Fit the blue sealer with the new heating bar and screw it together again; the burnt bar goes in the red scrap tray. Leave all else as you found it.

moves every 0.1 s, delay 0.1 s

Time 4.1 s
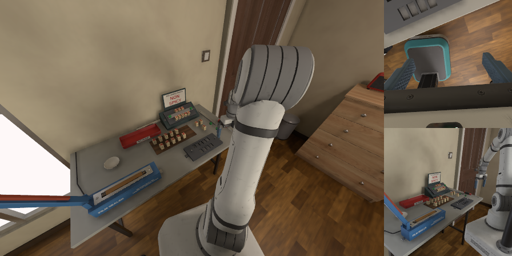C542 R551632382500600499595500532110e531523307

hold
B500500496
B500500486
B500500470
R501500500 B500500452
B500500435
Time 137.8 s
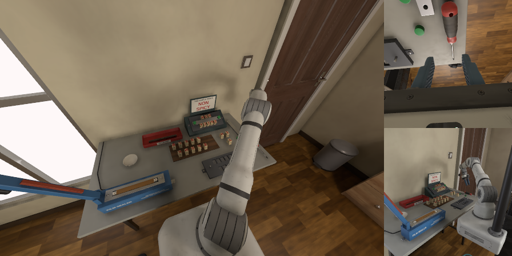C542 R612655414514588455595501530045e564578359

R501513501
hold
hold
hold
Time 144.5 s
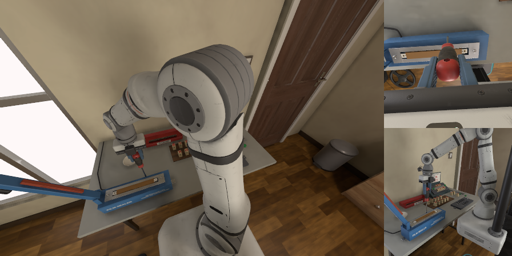C542 R440622338500600499594500533031e506520289

R538463496
R549479491
R543490491
R529494494
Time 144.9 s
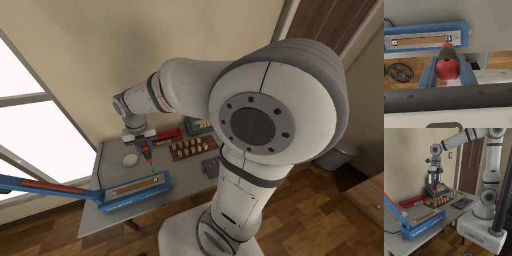C542 R456610335500600499594501533031e521518279

R514498497
hold
hold
hold
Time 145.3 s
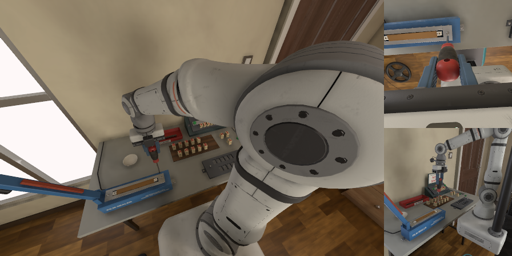C542 R460610334500600499594500533031e524518276

R501502499501476500500
R502504498501452500500
R501505498501442500500
R499506500501442500500
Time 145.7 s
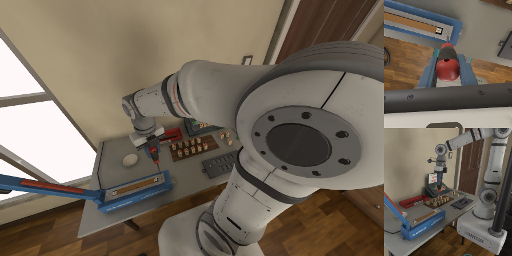C542 R461611334501600500562500578031e524518276

R499506500501442500500
R499506500500441500500
R499505499500441500500
R499505499501441500500
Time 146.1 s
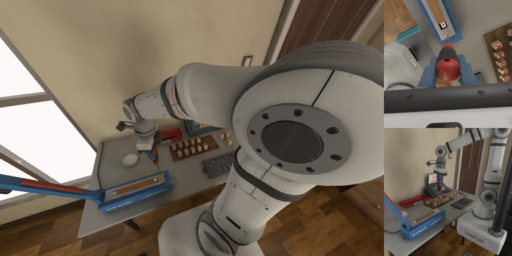C542 R460614334500600500481500598031e523518277

R499505499501441500500
R500505499501442500500
R500506499500442500500
R500506499500441500500
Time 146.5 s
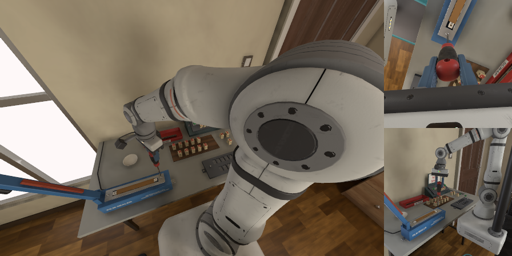C542 R460617333500600500413500549031e523518277

R500506499501441500500
R500505499501445500500
R501503499500465500500
R500501500500487500500
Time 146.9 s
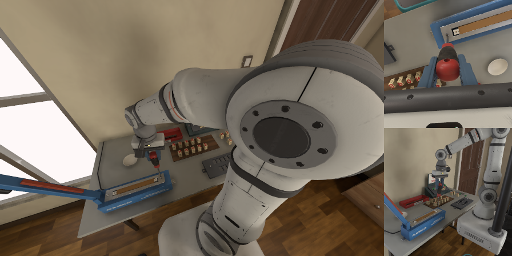C542 R460619333500600500402500481031e522518278

hold
hold
R501503500
R501507500500504500500
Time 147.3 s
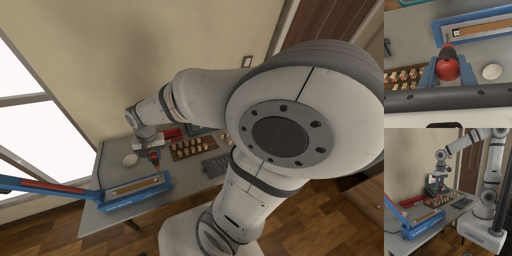C542 R460619333500600500403500477031e522518278

R500506500500525500500
R499503501500548500500
R500503501500559500500
R500503501500561500500
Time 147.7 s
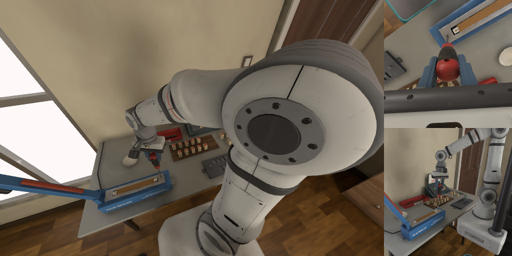C542 R460620333500600500406500533031e521518279

R501503501500561501500
R501503502500561500500
R501503502499562500500
R501503502500562500500
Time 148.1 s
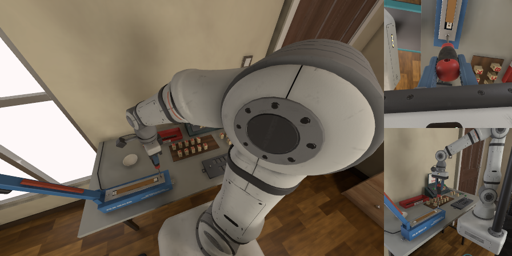C542 R460620333500600499467500594031e521518279

R501503501500562500500
R502503500500561500500
R502503500500561500500
R502503500500562500500
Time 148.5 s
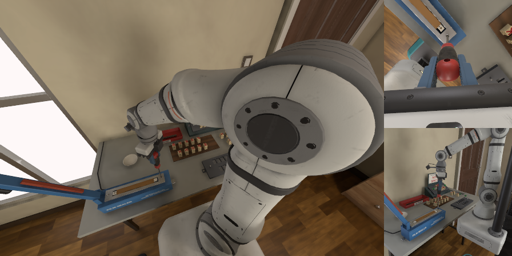C542 R461620333499600500553500585031e522518278

R502503500500562500500
R501503500499562500500
R501503500499561499500
R501502499500561499500
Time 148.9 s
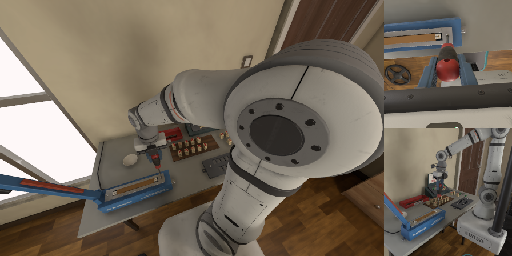C542 R461621333499600500599501511031e522518278

R501502498500561500500
R501502499500561500500
R501502499499562500500
R500502499499562500500
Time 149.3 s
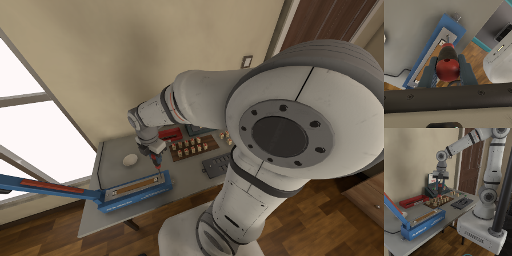C542 R461621333499600500571500429031e522518278

R500502499499561500500
R499502499499557500500
R500502499499537499500
hold
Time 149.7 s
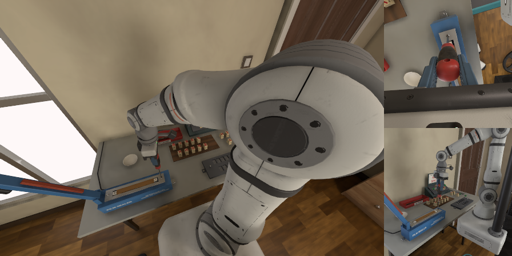C542 R461621333500600500506500400031e522518278

hold
hold
R500498500
R500494500500496499500
R501494500500475500500
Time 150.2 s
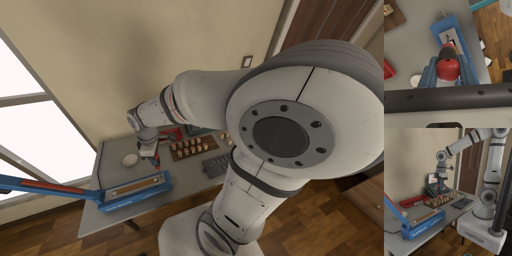C542 R461620332500600500502500400031e522518277

R501497500500453500500
R501500501500442500500
R500500501501440500500
R500500501501440500500
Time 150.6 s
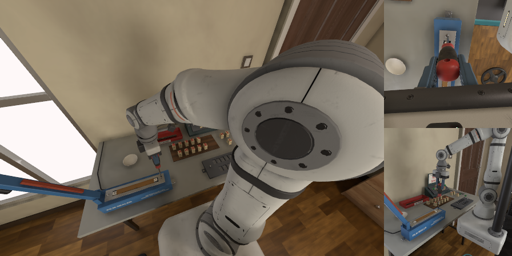C542 R461619333500600500564500423031e523518277

R500499501501439499500
R500500501500439499500
R500500501500439500500
R500499501500440500500
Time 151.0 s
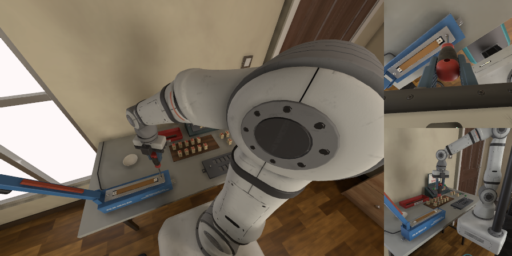C542 R461619333500600500600500503031e523518278

R500499501501439500500
R499500501501439500500
R499500500501439499500
R499500500501439499500
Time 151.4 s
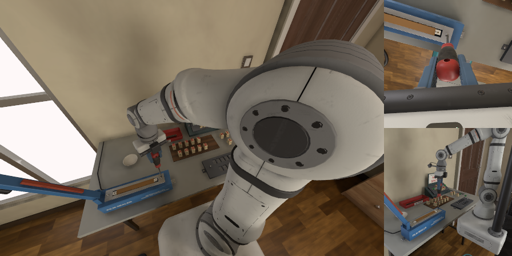C542 R461619333500600500560500580031e522518278

R499500500500439500500
R499499500500440500500
R499499500501440500500
R499500499501439500500
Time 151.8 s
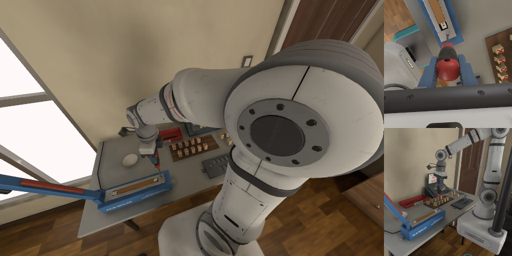C542 R461619333500600500486500599031e522518278

R499500499501439500500
R500500499501439500500
R500499499501439499500
R500499499500439499500
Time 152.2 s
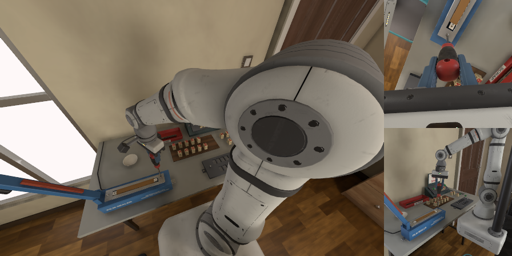C542 R460619333500600500409500541031e522518278

R500500499500444500500
R500500499500465500500
R501499499500486500500
hold
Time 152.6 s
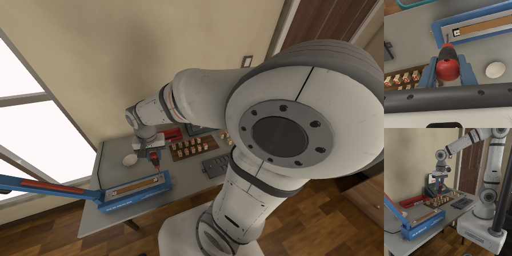C542 R460619333500600500403500477031e522518278

hold
R500504501
R499507501500504500500
R499506501500525500500
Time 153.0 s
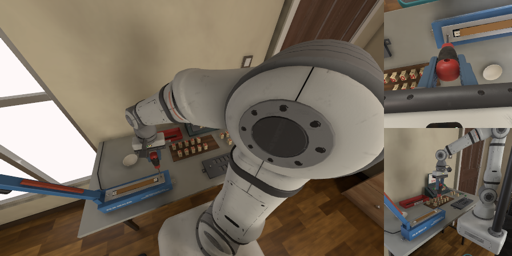C542 R460620333500600500403500477031e521518279

R500503501500548500500
R500502501500559500500
R500502501500561500500
R500502501500561500500
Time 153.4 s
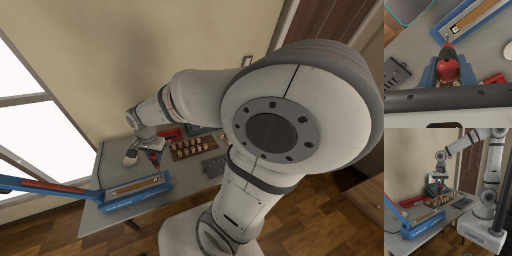C542 R460621333500600500410500543031e521518279

R501502501500561500500
R501502501500562500500
R501502501500562500500
R501502501500561500500
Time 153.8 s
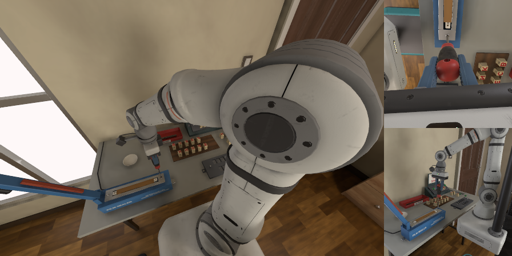C542 R460621333500600500478500598031e521518279

R501502501500561500500
R501502501500562500500
R501502500500562500500
R501502500500561500500
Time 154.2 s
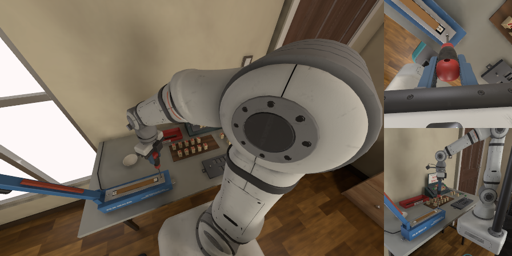C542 R460621334500600499563500578031e521518279

R501502500500561500500
R501502499500562500500
R501502499500562500500
R501502499500561500500
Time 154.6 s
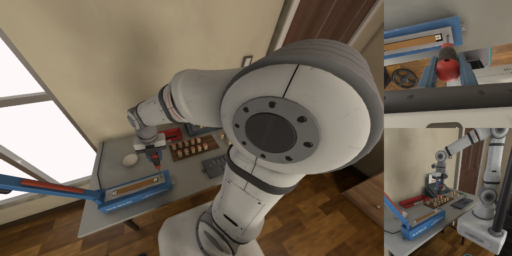C542 R461621333500600500600500500031e521518279

R501502499500561500500
R500502499500561500500
R500502499500562500500
R500502500500562500500
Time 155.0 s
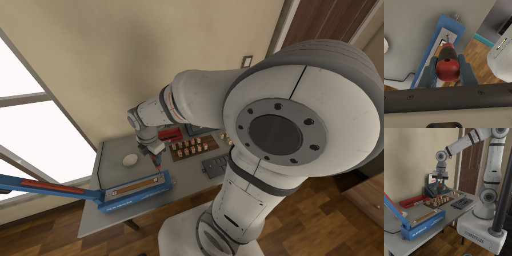C542 R461621333500600500562500422031e522518278

R500502500500557500500
R500502500500536500500
R500502500500514500500
hold
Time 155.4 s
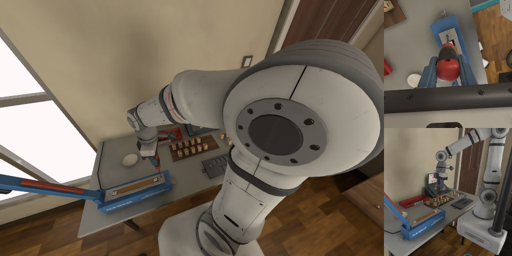C542 R461621333500600500502500400031e522518278

hold
R500498500
R500495500500496500500
R500494500501475500500
